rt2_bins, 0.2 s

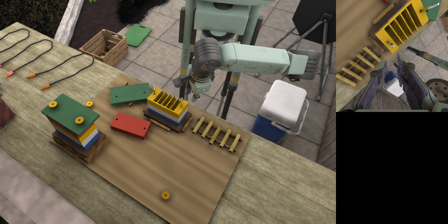R 501 -53 186, -27 -11 -96, -83 -47 29, 23. Base. Camera 1076 -22 824, -59 -13 -80, -21 98 0

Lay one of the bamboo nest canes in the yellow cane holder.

0 135 141 99 159 131 173 205 128 128 128
